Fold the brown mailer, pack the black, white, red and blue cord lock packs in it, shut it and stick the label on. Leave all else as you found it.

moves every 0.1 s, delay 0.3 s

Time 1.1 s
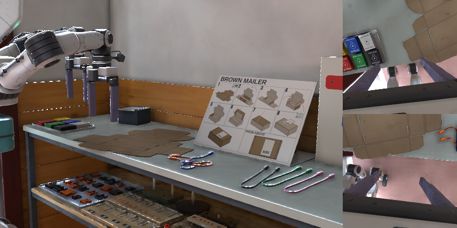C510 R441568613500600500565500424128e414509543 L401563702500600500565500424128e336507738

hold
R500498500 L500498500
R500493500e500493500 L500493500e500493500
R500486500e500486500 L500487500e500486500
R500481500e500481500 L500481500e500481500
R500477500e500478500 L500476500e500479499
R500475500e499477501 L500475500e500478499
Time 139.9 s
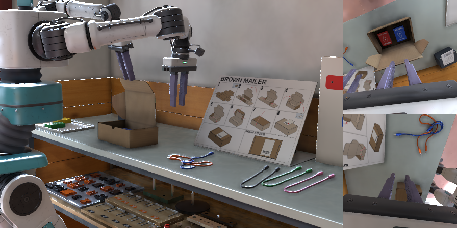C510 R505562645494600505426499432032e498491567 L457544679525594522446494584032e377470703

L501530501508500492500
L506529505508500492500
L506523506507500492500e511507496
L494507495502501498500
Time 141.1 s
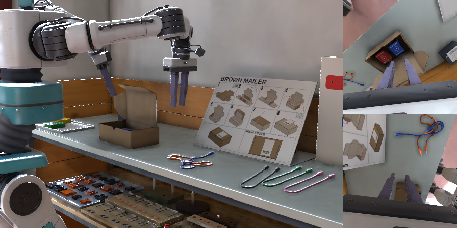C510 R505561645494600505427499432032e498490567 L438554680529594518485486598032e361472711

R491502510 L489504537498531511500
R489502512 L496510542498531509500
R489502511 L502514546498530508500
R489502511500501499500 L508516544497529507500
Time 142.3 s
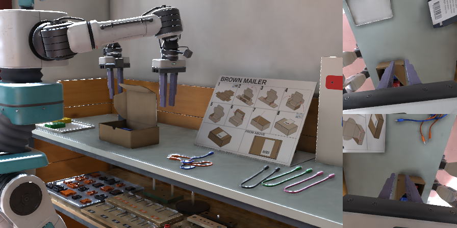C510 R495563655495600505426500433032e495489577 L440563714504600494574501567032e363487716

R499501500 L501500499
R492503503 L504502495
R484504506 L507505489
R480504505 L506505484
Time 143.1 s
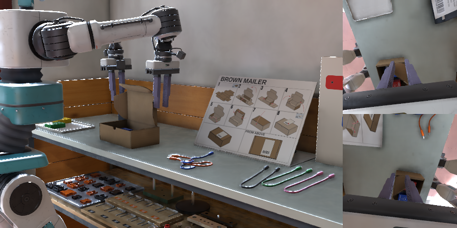C510 R487565657495600505426500433032e495490579 L443565707504600495574500567032e366487715

R487500508500507501500 L506499487499493500500
R488502502500505501500 L500502488500495500500
R485505496 L494505486
R481508490 L488508482
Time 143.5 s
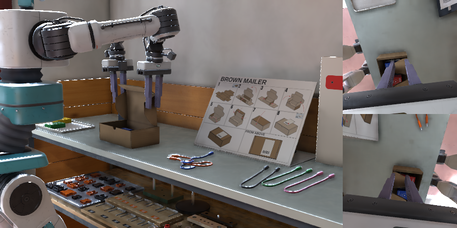C510 R481565660496600505422500438032e493489583 L445566701504600495570501571032e369487713

R478511488 L485511480
R478513487 L485513479
R478515487 L485516480
R480518489e501503498 L487518481
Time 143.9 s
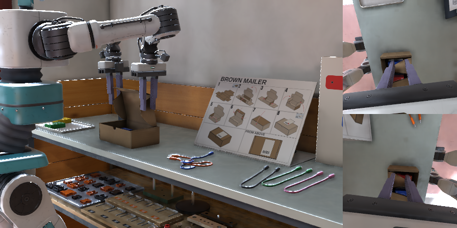C510 R476567657497600505420501440032e494489581 L441567696505600497568499573032e366486714

R481520491 L488520483
R484521493 L491522485
R486522494 L493523487
R488522496 L495523488e504506500
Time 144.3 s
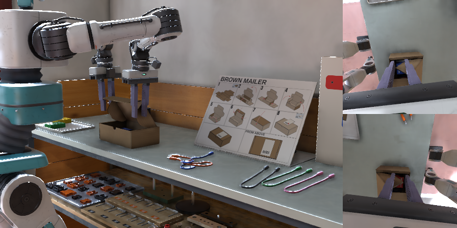C510 R468575649496600506420500440032e496491577 L432575689505600496568499573032e361488716

R491519497 L496521490498502500500
R499508495501497502500 L499514494496504497500
R507496491503497503500 L500507498493505493500
R512491486503497502500 L498505501492505492500
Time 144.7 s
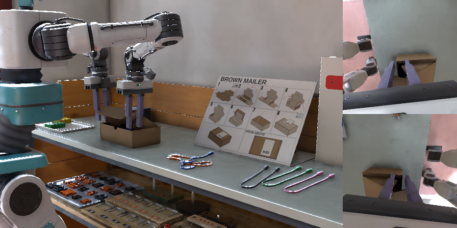C510 R464584646495600506420500439032e496495577 L429584685505600495569500573032e360492717

R512491487503497502500 L497505502492505493500
R507495492 L497505502494503496500
R503499497
hold
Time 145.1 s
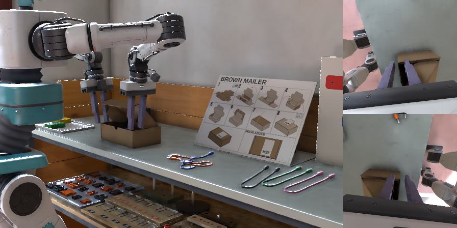C510 R467581641491599511423500436032e499495566 L429585685517597483574499568032e350496720

hold
R507479504502500499531
R514456507505500497500
R515449508506499496500e497476486
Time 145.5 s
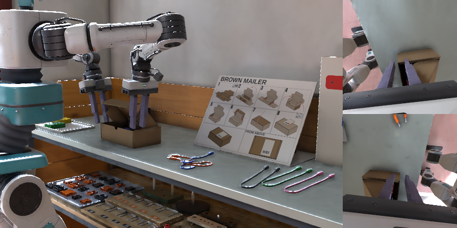C510 R468581640491599511423500436032e499495565 L429585685518596481574499567032e348497720

R512452511505499496500
R499462522504499497500
R483476532
R472490538 L498506502500500501500
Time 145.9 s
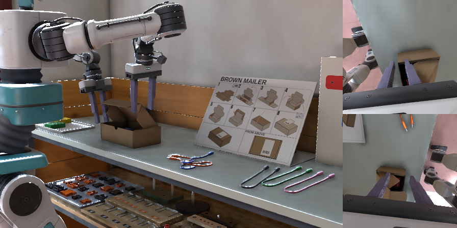C510 R474560644496598519424509435063e498486560 L429585685518596481574499567032e348497720

R468500539
R471510533499500501500
R478516525499500502500e490504532
R489522515499499503500e495508519
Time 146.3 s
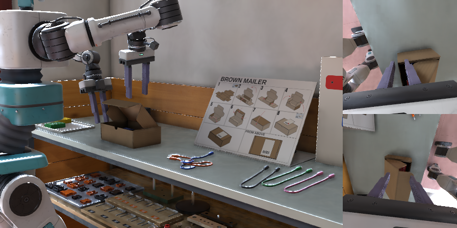C510 R465553657497598520425511435063e495483571 L429585685519596481574499567032e348497720

R499525506499499503500
R504525503498499503500
R505524504497499503500
R505523504500500500500
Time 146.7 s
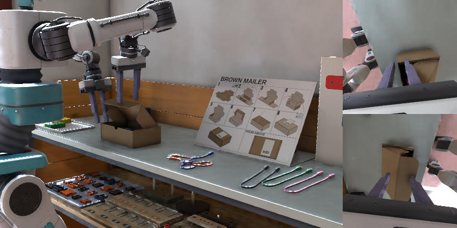C510 R457562667493598517425506434063e491486587 L429585685519596481574499567032e348497720

R504522503504501496500
R502521500507502492500
R500521498508503490500
R498520496508502491500
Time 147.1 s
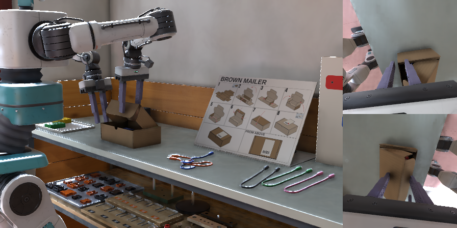C510 R459572668493598518425507434064e492491588 L429585685519596481574499567032e348497720

R497519495506501493500 L497505502
R498515497500501500500 L497499502
R498512498494499507500 L495493505
R498511498492498510500 L491487509
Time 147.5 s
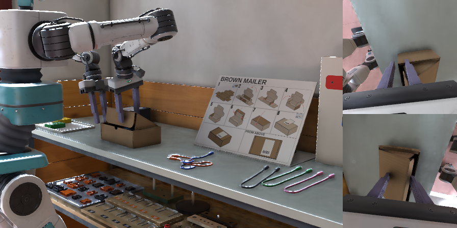C510 R458579667508595530426525438064e492491588 L428585686518597481574499567032e348497720

R497510497491498510500 L487484511
R497510497491498510500 L485483512
R496510498491498510500 L483482513
R497510498492498509500 L483481513
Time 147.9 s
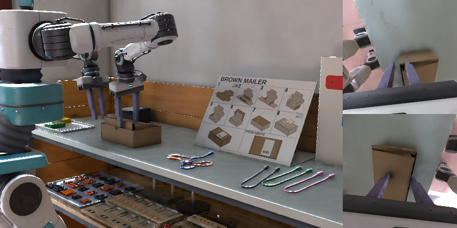C510 R457583666497598520425511435065e492495588 L424580689518597481574499567032e343495721

R497509498493498508500 L484483512
R497509498496499505500 L491491507
L498498502
hold
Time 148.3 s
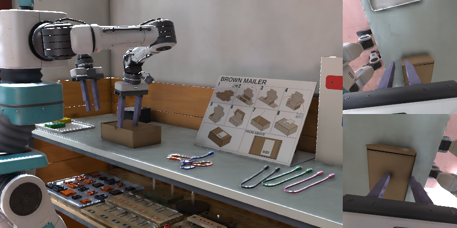C510 R457584666485598510426496433063e491499591 L417572694518597481574499567032e332493720

hold
hold
hold
L501501502
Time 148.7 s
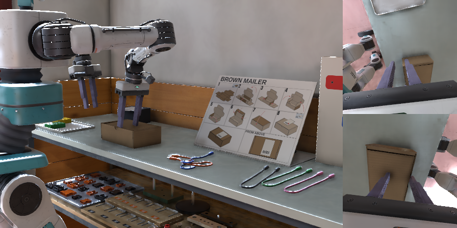C510 R457584666485598510426496433063e491499591 L416571694518597481574500567032e332493720

hold
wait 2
R496499497498499503460 L509499525509496497500e500493499
R498488496499499503460e502493495 L518496550518491493500e501489498
R511478497502500503460e506488485 L520494557520490492500
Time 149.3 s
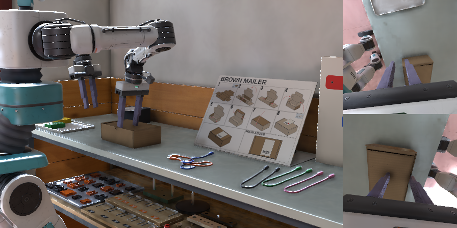C510 R457584666485598510426496433063e491499591 L416571695517597481574500567032e332493720

R524474496506501503500e511491473 L519493556521490492500
R532476495508501502460 L519493556522489492500
R535477495509501502462 L519493556522489492500
R535477496508501502500 L518493556521489492500
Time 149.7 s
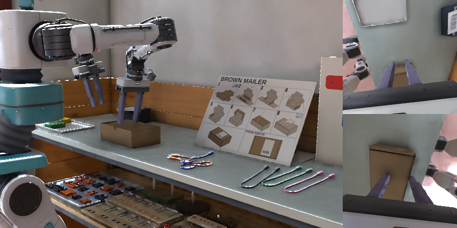C510 R459578664482598511426495432049e494495584 L423569715527596508564476573032e332489720

R532478496508501502500 L517495554520490492500
R520487498 L517503548516492493500
R506496499 L516513540512494495500
L514522532507497498500
